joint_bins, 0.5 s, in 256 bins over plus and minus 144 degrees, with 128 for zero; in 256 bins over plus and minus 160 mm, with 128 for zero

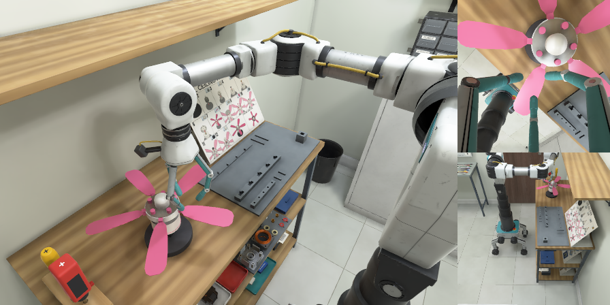R joints 91 7 -90 80 -91 91 -34, 484 132 1001, 1 -1 -100, 31 -95 1, 45, tips 0 -28 199, 26 14 199, -26 15 199. Torso joints 406. Base. Camera 95 470 1544, 47 -63 -61, -80 -60 0

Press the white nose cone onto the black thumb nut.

128 131 128 144 128 128 141 68 128 127 128 128 128 128 128 128 128 128 128 128 128
